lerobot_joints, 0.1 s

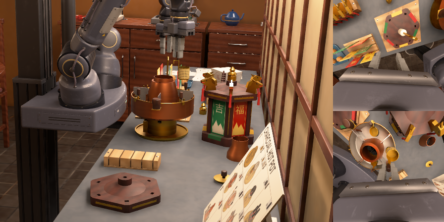R joints -3 32 49 97 -37 82 8, 380 -17 324, 0 -1 -100, 82 -57 1, 12. L joints 25 -5 -7 116 -21 60 -47, 284 409 261, 0 0 -100, -41 -91 0, 44. Torso joints 529. Base. Camera 560 -1842 651, -11 95 -28, 99 13 4
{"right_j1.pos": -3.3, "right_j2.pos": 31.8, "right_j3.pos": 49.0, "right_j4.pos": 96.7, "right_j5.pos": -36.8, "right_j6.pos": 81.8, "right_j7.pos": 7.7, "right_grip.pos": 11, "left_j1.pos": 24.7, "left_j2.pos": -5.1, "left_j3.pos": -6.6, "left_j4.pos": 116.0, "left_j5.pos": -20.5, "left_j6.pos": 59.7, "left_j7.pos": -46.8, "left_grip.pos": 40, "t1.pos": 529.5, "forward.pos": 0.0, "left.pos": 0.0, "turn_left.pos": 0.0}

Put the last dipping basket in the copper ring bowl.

{"right_j1.pos": -14.6, "right_j2.pos": 31.3, "right_j3.pos": 45.2, "right_j4.pos": 96.5, "right_j5.pos": -32.0, "right_j6.pos": 81.6, "right_j7.pos": 34.7, "right_grip.pos": 7, "left_j1.pos": 24.7, "left_j2.pos": -5.1, "left_j3.pos": -6.6, "left_j4.pos": 115.9, "left_j5.pos": -20.5, "left_j6.pos": 59.7, "left_j7.pos": -46.8, "left_grip.pos": 40, "t1.pos": 529.4, "forward.pos": 0.0, "left.pos": -0.1, "turn_left.pos": 0.0}
